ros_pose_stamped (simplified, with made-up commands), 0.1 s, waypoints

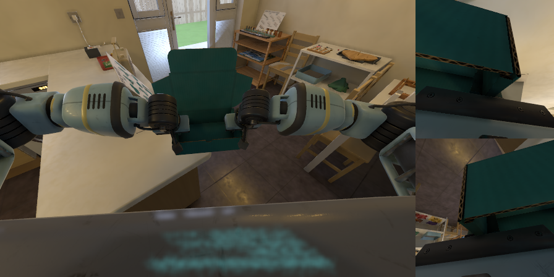R 483 -135 128, 49 3 -87, -6 100 1, 9. L 480 96 130, 51 3 -86, -5 100 0, 9. Base. Head -3 49. Camera 97 -5 525, 66 -4 -75, -6 -100 0
right_pose: {position: {x: 0.4830, y: -0.1349, z: 0.1282}, orientation: {x: -0.027, y: 0.967, z: 0.011, w: 0.252}}
right_gripper: {position: 0.0092}
left_pose: {position: {x: 0.4797, y: 0.0957, z: 0.1301}, orientation: {x: -0.026, y: 0.965, z: 0.008, w: 0.262}}
left_gripper: {position: 0.0092}
base: {forward: 0.0000, left: 0.0000, turn_left: 0.000}
head: {pan: -0.057, tilt: 0.854}

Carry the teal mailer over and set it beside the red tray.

right_pose: {position: {x: 0.4831, y: -0.1364, z: 0.1279}, orientation: {x: -0.028, y: 0.966, z: 0.013, w: 0.257}}
right_gripper: {position: 0.0078}
left_pose: {position: {x: 0.4798, y: 0.0971, z: 0.1299}, orientation: {x: -0.026, y: 0.964, z: 0.007, w: 0.263}}
left_gripper: {position: 0.0089}
base: {forward: 0.0055, left: -0.0467, turn_left: -0.148}
head: {pan: -0.045, tilt: 0.838}
